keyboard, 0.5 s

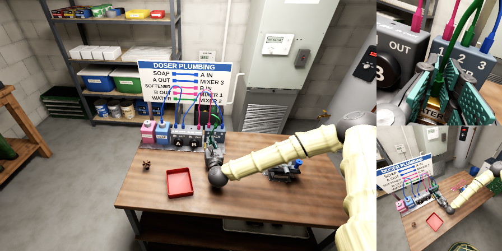R 114 665 685, -4 11 99, 100 0 4, 13. Camera 730, 0 63 78, 100 0 0

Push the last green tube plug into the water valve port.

> r12 i1 x13
